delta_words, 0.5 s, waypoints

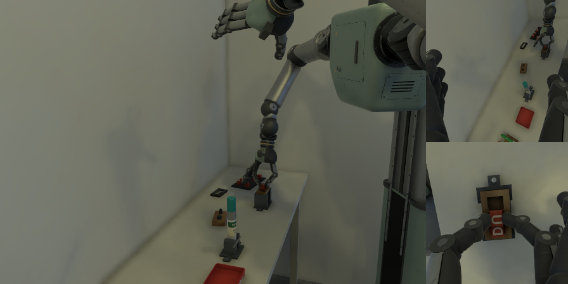R 193 541 1423, -14 94 -30, -93 -2 37, 10, tips 0 -15 144, 23 79 144, 0 13 146, -23 78 145. L 83 -18 842, -28 41 87, 90 43 9, 126, tips 0 76 145, 23 -74 147, 0 -74 147, -23 -74 147. Base. Camera 636, -1 25 97, 100 3 0

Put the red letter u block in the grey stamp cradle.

R down 5 tipaway 0 close 10t500510496i500500500m500486494r500501500 L right 0 tipaway 0 B500500500
